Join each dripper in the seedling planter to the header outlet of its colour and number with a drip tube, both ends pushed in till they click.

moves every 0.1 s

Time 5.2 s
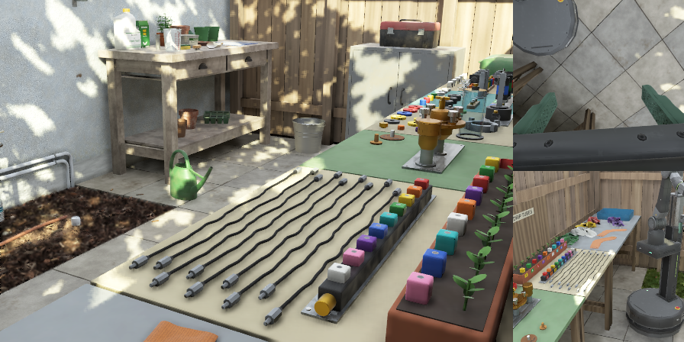C516 R346531561500600500461500592110e347434477

R501499499
B502501500
R500500499 B506505500
B513510500
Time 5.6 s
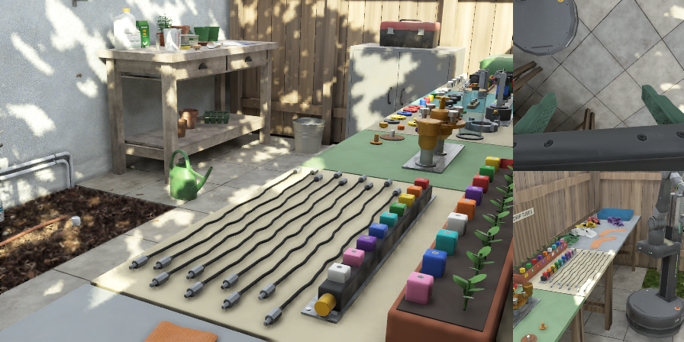C516 R346530562500600500461500592110e348434478

B520515500
B526520500
B531524500
B537528500
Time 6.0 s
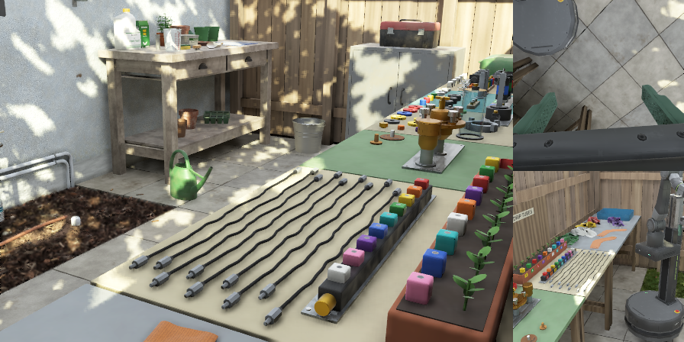C516 R354531575500600500461500592110e354434489

B542532501
B546536501
B549538500
B552540500
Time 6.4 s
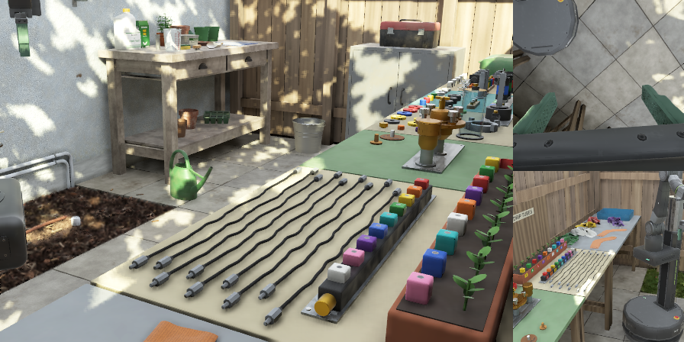C516 R364531594500600500461500592110e366434510

B555542500
B557544500
B558544500
B558544501
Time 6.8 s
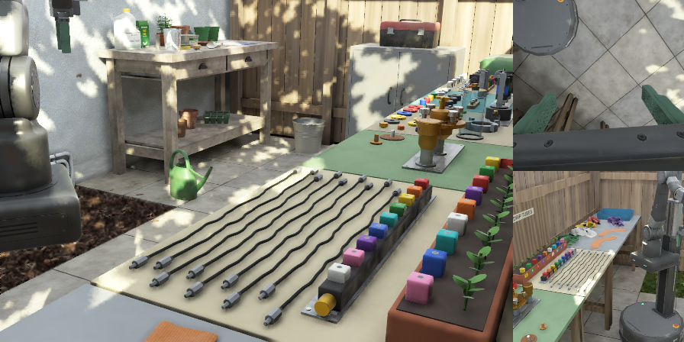C516 R379531621500600500461500592110e381434536

B557544501
B555543500
B553541500
B551539500
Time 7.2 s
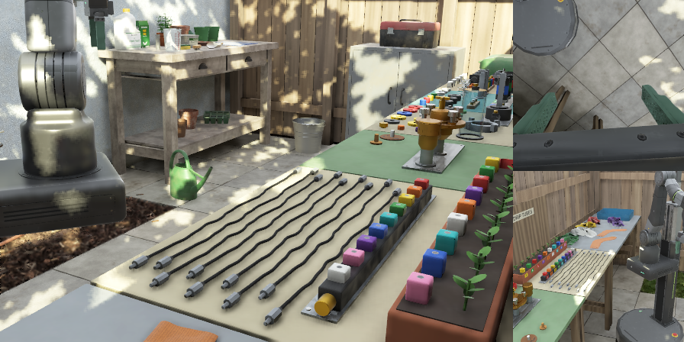C516 R395531650500600500461500592110e395434562

B548536501
B543533501
B538530500
B533526500
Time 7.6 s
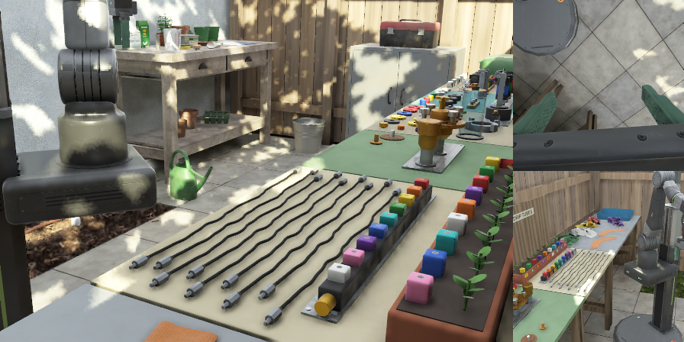C516 R405531668500600500461500592110e407434583

B528521500
B522516500
B515512500
B508507500
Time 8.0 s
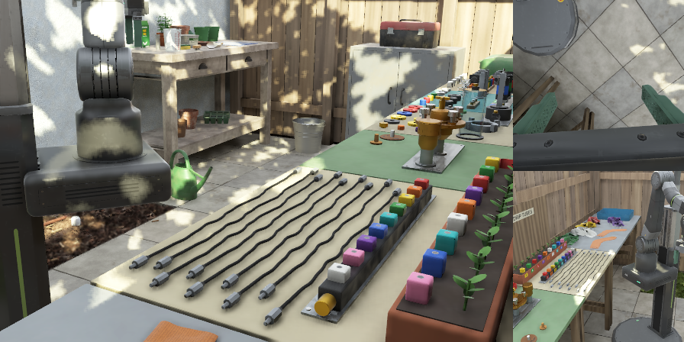C516 R412531679500600500461500592110e413434594

hold
hold
R508499499500500499460
R518500502500499499460
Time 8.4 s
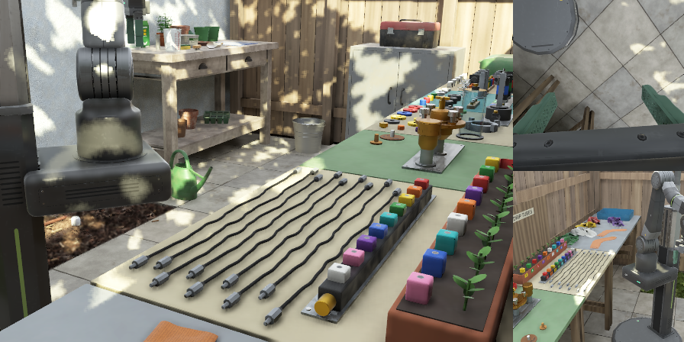C516 R413531679501600500460501592110e413434595

R532501504500498498460
R545501504500497497460
R558500503500497496460
R565500503500497496460
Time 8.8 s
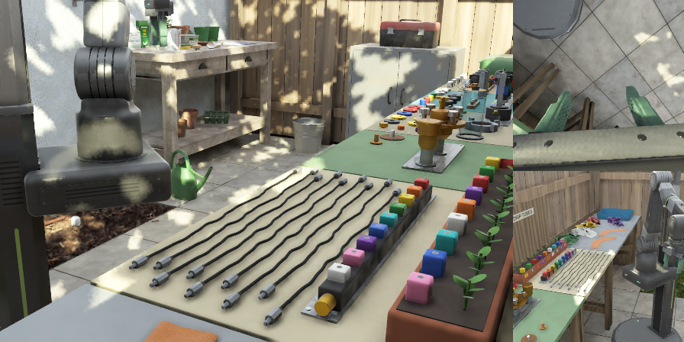C516 R434531681505600500457502590070e417434597

R568500500500497496460
R569500496499496496460
R568500491498496495460
R568500487498497495480
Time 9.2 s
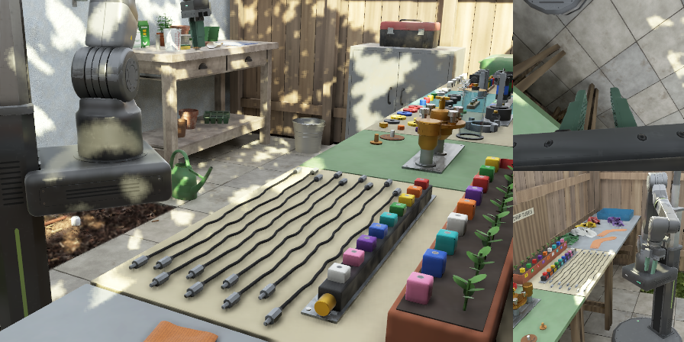C516 R459531680510600498453506588030e424436601

R567500483498497495500
R566500479497496496500
R564500476497496496500
R563500472497497496500
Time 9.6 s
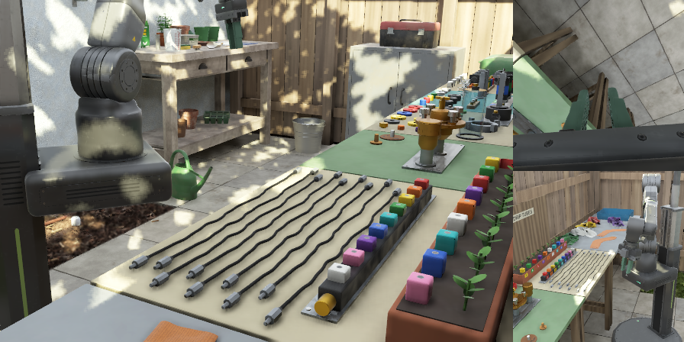C516 R490532671515599495448512585024e433437603

R560500468496497496500
R559500464495497497500
R557499461495497497500
R555499458495497497500
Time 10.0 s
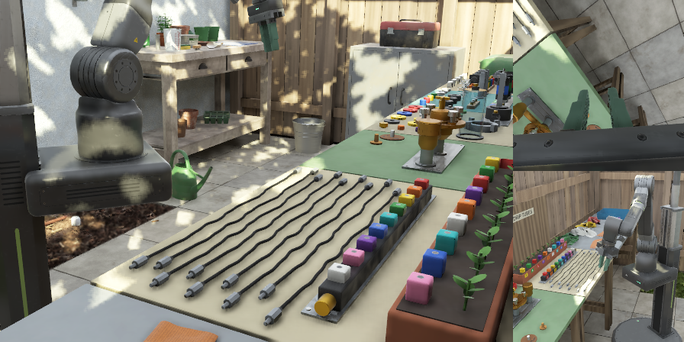C516 R512532658519598490446519582024e442439602

R551500455495497498500
R549500452494497499500
R547499450494497499500
R544499448494497499500
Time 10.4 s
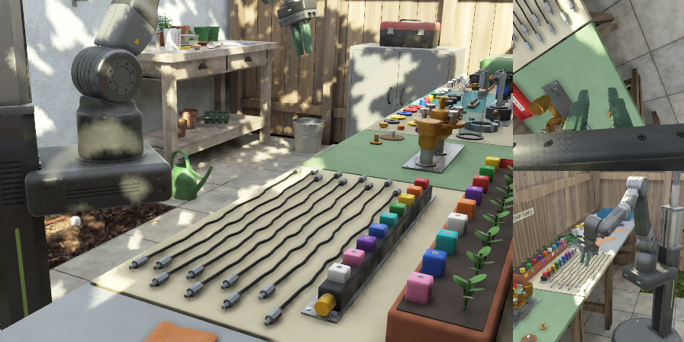C516 R534532638521596483442526577024e451440600

R541500445494497499500
R538499443494497500500
R535499441494497500500
R532499439493498501500
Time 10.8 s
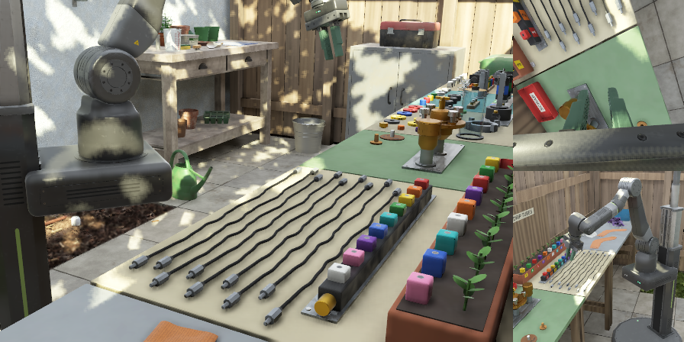C516 R550532615521595476439532572024e460442594

R528500438493498501500
R525500437494498502500
R522499435494497502500
R519499434493497503500
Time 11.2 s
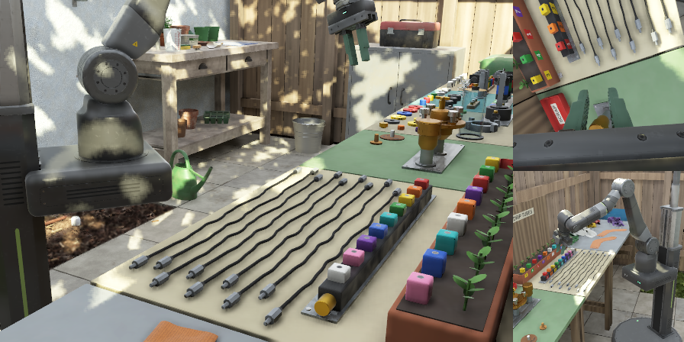C516 R562532588519593468435536567024e467444587

R515499434493498503500
R512500434494498503500
R508500433494498504500
R504500432494498505500
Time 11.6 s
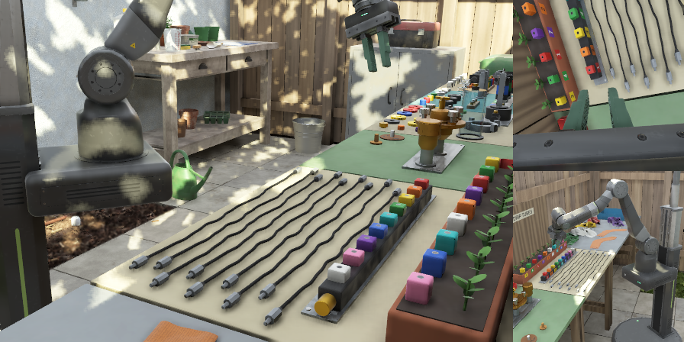C516 R568533560515591461431538562024e474446579

R501499432494498505500
R499499432495499505500
R496499433495499505500
R492499433495498506500
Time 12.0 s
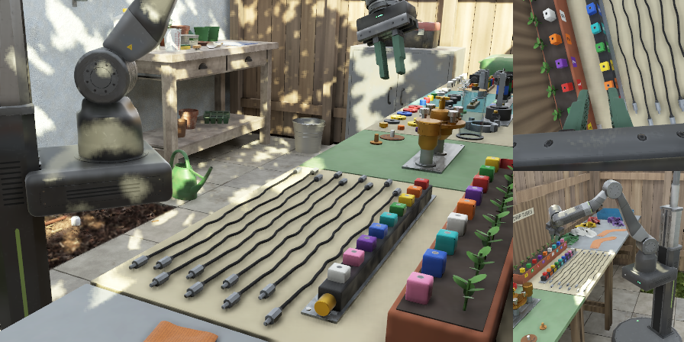C516 R568533527508588454426536557024e478448569

R487499434495498506500
R485499434495499506500
R482499435495499507500
R480499435496499507500
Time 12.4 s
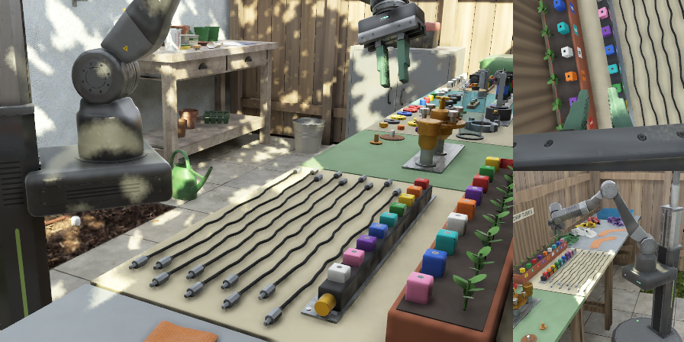C516 R562533498500586449421532553024e480450558

R476499437497499507500
R473499438497499507500
R470499440497499508500
R467500441497499508500
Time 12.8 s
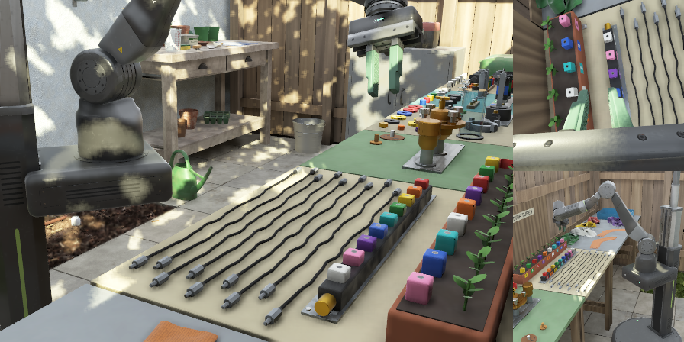C516 R550533472491584446417524551024e480452546

R465499442497499508500
R463499443498499509500
R460499445499499509500
R457500448499499509500
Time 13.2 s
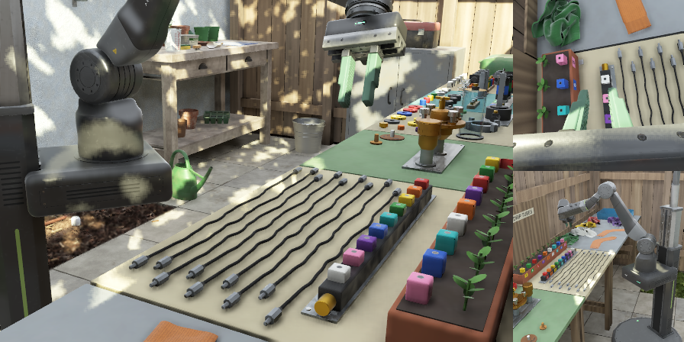C516 R535533447482581444414514549024e478454535

R454499450499500509500
R453499452500500509500
R457500457500500508500
R464499464500500507500
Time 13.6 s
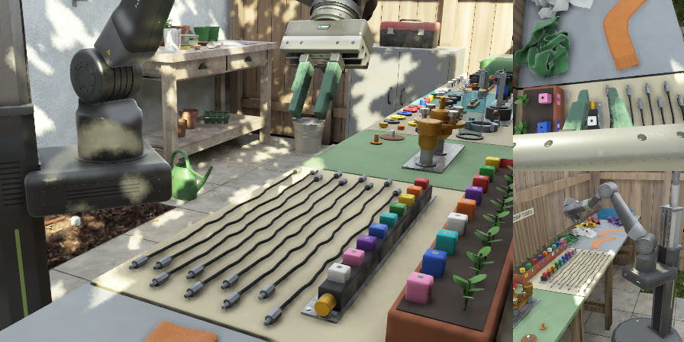C516 R518534429473578444413504549024e474456524

R474499474500500505500
R483499484500500503500
R492499493
hold
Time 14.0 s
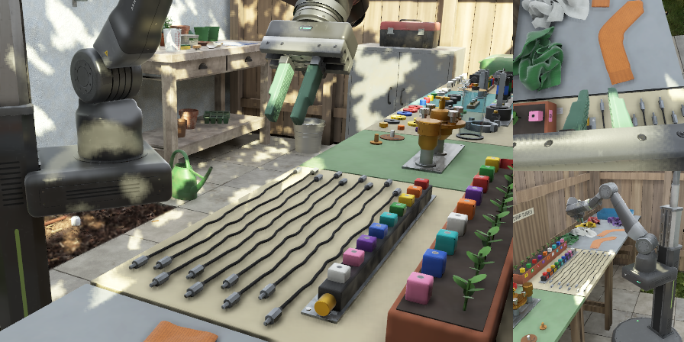C516 R510534421469577444413500549024e473457519

hold
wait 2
R499499501
R499499502
hold
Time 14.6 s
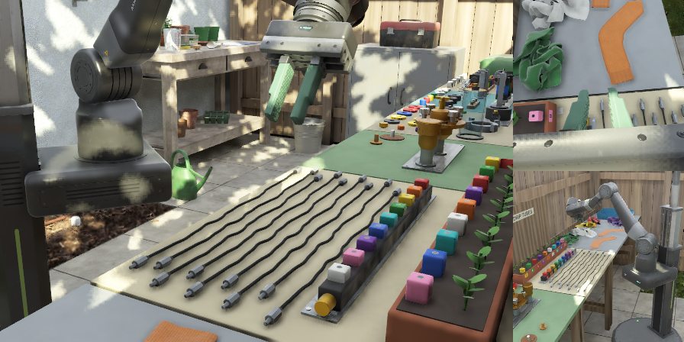C516 R510533421469577444413500549024e473457520

hold
R499499501
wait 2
R499502501
R499507501e500508500
R500513501e500515500
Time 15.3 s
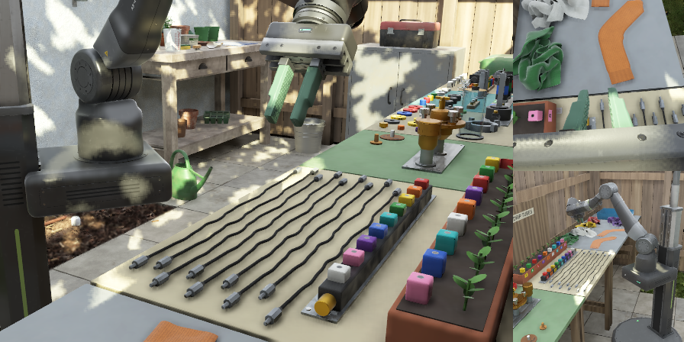C516 R510535421469577444413500549024e473458520

R500518501e500520500
R499521501e501521499
R499525501e501522499
R499523501e501522499
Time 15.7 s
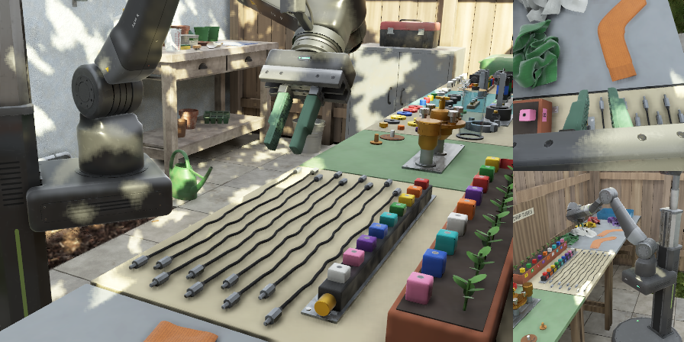C516 R510543422469577444413500549024e473467519

R499520501e501522500
R499519501e500522500
R500520501e500522500
R500521501e501522499
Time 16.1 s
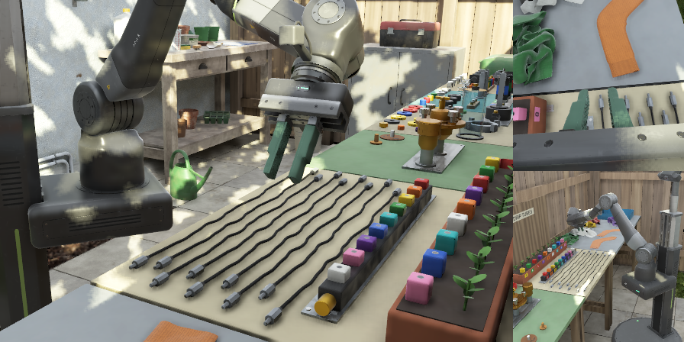C516 R510552422469577444413500549024e473476519

R499519501e500521499
R499519500e500521499
R499519500e500521499
R499520501e501521499
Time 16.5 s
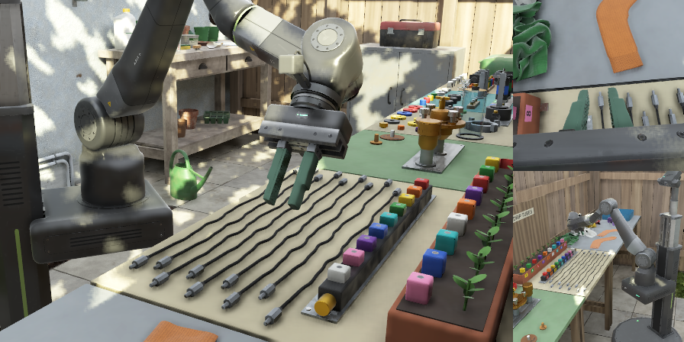C516 R510562421469577444413500549024e473485519

R499519501e500521500
R500518501e500521500
R500519501e500521500
R499520501e501521500
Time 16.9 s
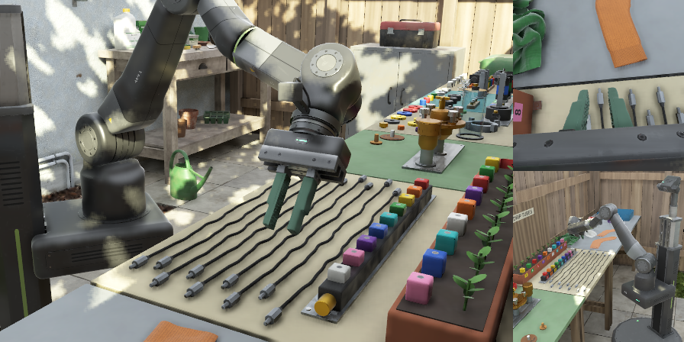C516 R510571422469577444413500549024e473493519

R499520501e500521499
R499519500e500521499
R500519501e500521500
R499518501e500521500
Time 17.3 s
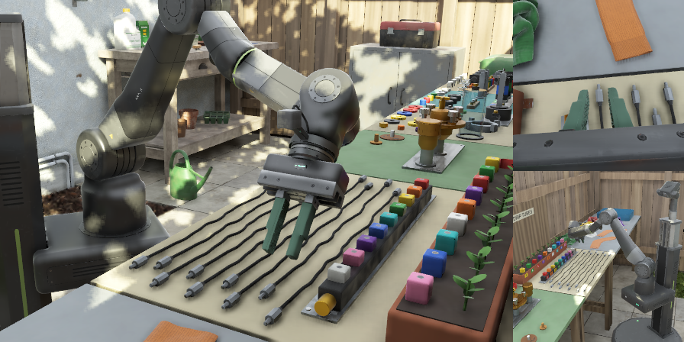C516 R510580421469577444413500549024e473502519

R499514501e499520501
R499509500e499515500
hold
hold
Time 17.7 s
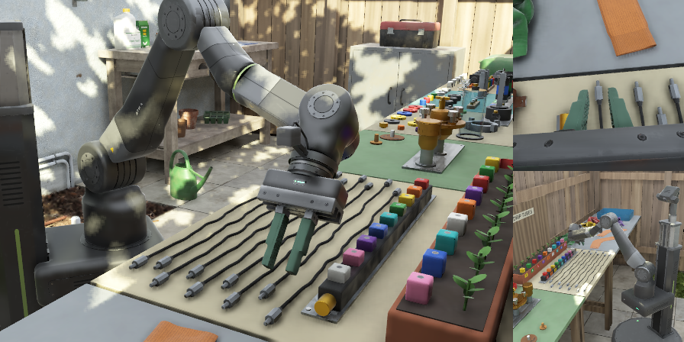C516 R510584421469577444413500549024e472508520

hold
hold
R500500501
R500501501
R499506499
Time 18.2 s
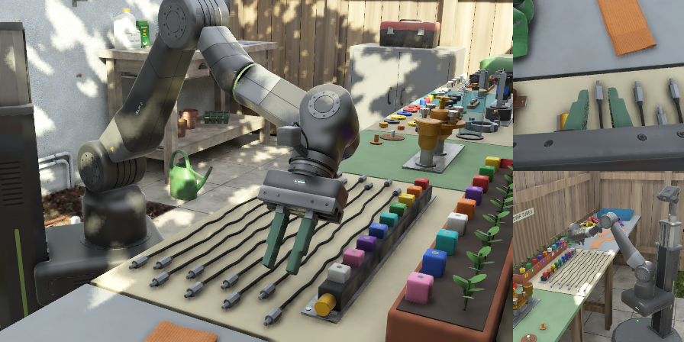C516 R510584422469577444413500549024e473508520

R498513497499499500500
R498519496
R497522495
R497521495
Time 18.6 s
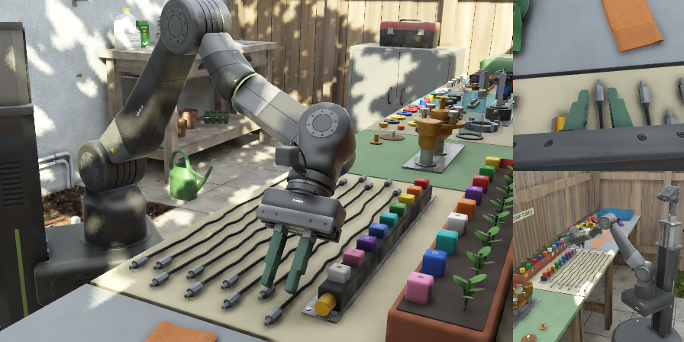C516 R510590420469577443412500548024e474510517

R497518495
R497513497
R497510498
R499505499
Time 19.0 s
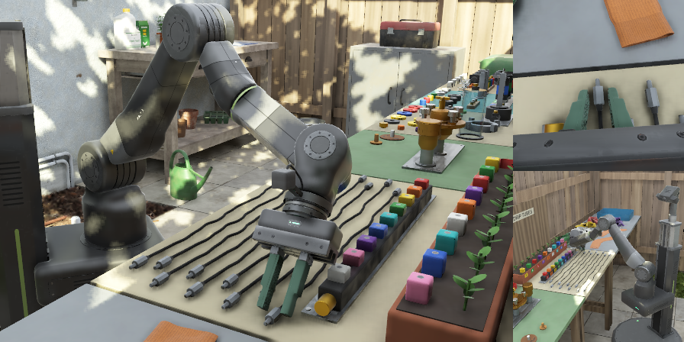C516 R509598418469577443412500548024e475513515

hold
hold
hold
R499499501500499500476
hold
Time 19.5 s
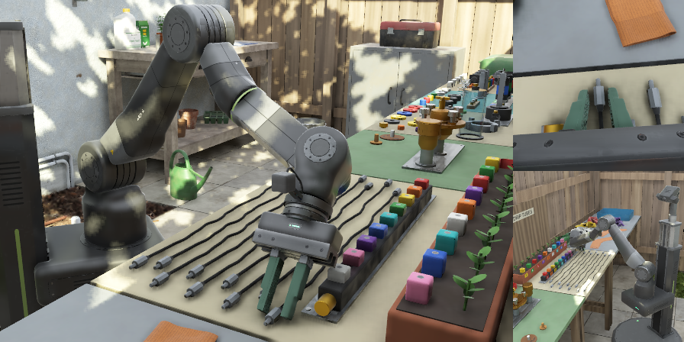C516 R509598418469577443412500548024e475513515

hold
hold
hold
hold
R500497501500501500500
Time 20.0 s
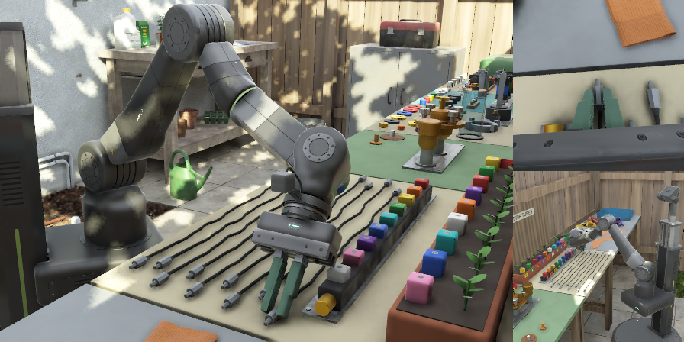C516 R509598418470577443412500547012e475513515

R500492502
R500485505501502497500
R499478509503505493500
R498473513505508488500
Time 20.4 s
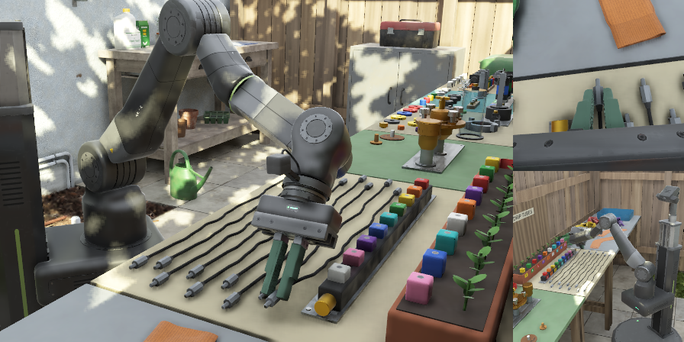C516 R509591420472580447415505552012e473510517

R497470516506511483500
R497469518508514480500
R496470519509516478500
R496470520509516477500
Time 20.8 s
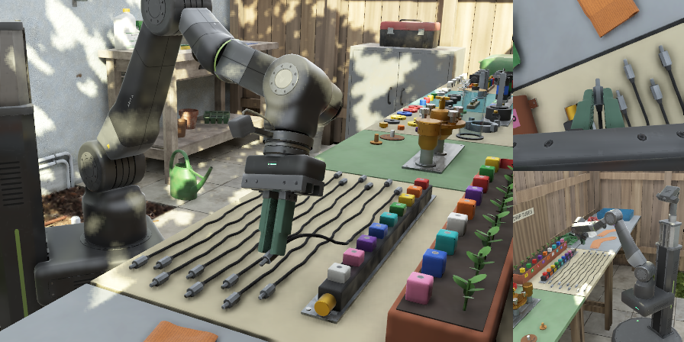C516 R507579428488591461432521570012e464502522

R497470520509516476500
R499470520510516476500
R500470520510516477500
R503472518509516477500
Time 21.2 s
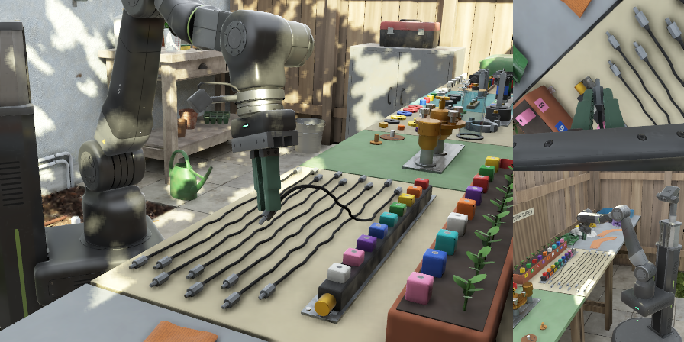C516 R507566436514596474459530586012e454494528

R507476515509516476500
R512484510510516476500
R516493505510516477500
R521503499509516477500
